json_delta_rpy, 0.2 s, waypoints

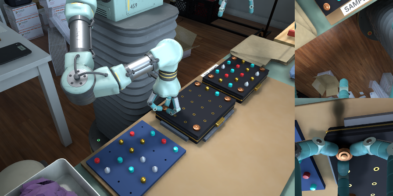R 397 -171 63, 0 0 -100, 59 80 0, 20, tips 0 -18 131, 15 9 132, -16 8 132. L 343 296 304, 0 0 -100, 0 -100 0, 142, tips 0 82 147, 71 -41 147, -71 -41 147. Base. Camera 796 -679 661, -53 55 -64, 72 70 1

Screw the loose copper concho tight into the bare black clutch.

{"right": {"position": {"x": -0.5, "y": 0.6, "z": 0.9}, "rotation": {"roll": 0.0, "pitch": 0.1, "yaw": 1.9}, "grip": 0.03, "thumb": {"thumb_x": 0.0, "thumb_y": 5.2, "thumb_z": -3.3}, "index": {"index_x": -8.0, "index_y": -5.0, "index_z": -5.0}, "middle": {"middle_x": 9.0, "middle_y": -4.0, "middle_z": -5.0}}, "left": {"position": {"x": -0.3, "y": -0.2, "z": 0.1}, "rotation": {"roll": 0.0, "pitch": 0.1, "yaw": 0.0}}, "base": {"forward": -0.1, "left": 0.1, "turn_left": 0.0}}
